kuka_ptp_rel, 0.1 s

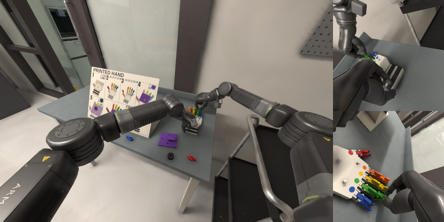R joints 93 54 -88 64 107 -48 -51, 660 -386 35, 24 -13 -96, 66 75 6, 0, tips 16 38 124, 17 55 126, 6 45 63, -10 43 56, -22 42 51. L joints 93 -9 -89 63 81 -52 9, 508 -237 26, 0 -1 -100, -42 91 -1, 5, tips 15 -32 125, 16 -61 125, 6 -44 74, -10 -40 66, -21 -40 60. Torso joints 213. Base. Head -14 32. Camera 142 -24 471, 76 -20 -62, -24 -97 3

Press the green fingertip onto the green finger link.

R: PTP_REL {A1 -0.32, A2 -0.01, A3 0.03, A4 0.04, A5 -0.04, A6 0.28, A7 -0.05}
R: GRIP(0.4)
L: GRIP(6.2)
